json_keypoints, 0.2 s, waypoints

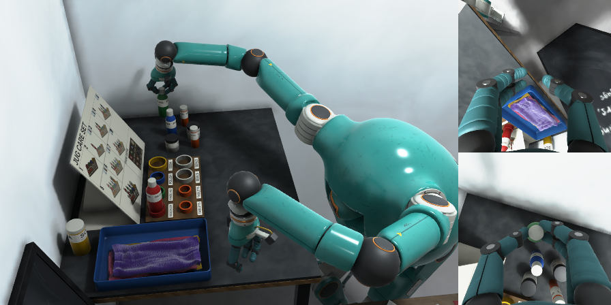R 396 -781 159, -2 -48 -88, -100 5 0, 15, tips 0 -16 145, 12 15 147, -12 18 146. L 523 77 164, 1 0 -100, 88 48 0, 24, tips 0 21 145, 12 -20 146, -12 -21 146. Base. Camera 900 773 1110, -35 -71 -61, -89 46 -3
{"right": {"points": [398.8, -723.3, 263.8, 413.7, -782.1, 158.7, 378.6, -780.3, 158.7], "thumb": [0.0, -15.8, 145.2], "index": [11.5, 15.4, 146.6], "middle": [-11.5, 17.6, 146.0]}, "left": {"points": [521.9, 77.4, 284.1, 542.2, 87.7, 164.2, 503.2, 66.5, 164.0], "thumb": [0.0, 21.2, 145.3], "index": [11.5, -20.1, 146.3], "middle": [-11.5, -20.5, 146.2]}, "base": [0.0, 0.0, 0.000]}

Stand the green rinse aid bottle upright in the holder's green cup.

{"right": {"points": [429.8, -709.0, 277.2, 437.3, -767.6, 172.3, 416.9, -766.6, 172.3], "thumb": [0.0, -3.9, 140.2], "index": [11.5, 5.5, 143.4], "middle": [-11.5, 8.7, 143.0]}, "left": {"points": [522.0, 77.6, 284.0, 542.4, 87.9, 164.1, 503.2, 66.6, 163.9], "thumb": [0.0, 21.8, 145.6], "index": [11.5, -20.2, 146.3], "middle": [-11.5, -21.4, 146.9]}, "base": [-0.1, 0.0, 0.000]}
